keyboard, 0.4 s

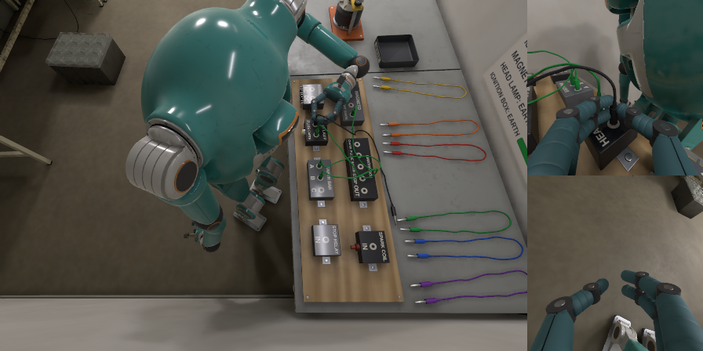R -390 1220 209, -54 74 40, 8 -43 90, 17, tips 0 -18 145, 12 16 146, -12 16 146. L 143 723 483, -63 14 -76, -76 3 64, 4, tips 0 10 144, 12 -10 146, -12 -12 147. Base. Camera 1580, -5 93 36, 100 5 0

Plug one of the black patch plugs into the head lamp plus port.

L> f7 w1 x4
